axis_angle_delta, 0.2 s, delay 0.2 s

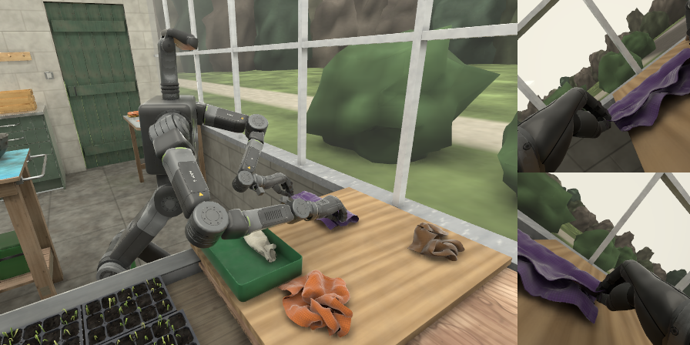R 571 -242 819, 55 26 -80, 72 33 61, 0, tips 14 40 125, 22 51 126, 4 49 126, -13 47 121, -28 49 109. L 447 -17 820, 59 17 -79, -76 -23 -61, 0, tips 15 -41 125, 22 -52 126, 4 -51 125, -13 -47 122, -28 -49 109. Base. Camera 197 -1184 1379, 10 93 -36, 99 -12 -4

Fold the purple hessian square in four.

right position: -0.3 0.0 -0.3; rotation: -0.18 -0.98 -0.02 0.3; thumb: 0.2 1.2 -0.4; index: -0.1 -0.7 -0.3; middle: 0.1 -0.5 -0.3; ring: 0.0 0.0 0.0
left position: -0.4 -0.4 -0.2; gripper: 0.0; thumb: 0.1 -1.2 -0.4; index: -0.1 0.8 -0.3; middle: 0.0 0.3 -0.2; ring: 0.1 0.1 0.0; little: 0.0 0.0 0.0
base: 0.0 0.0 0.0
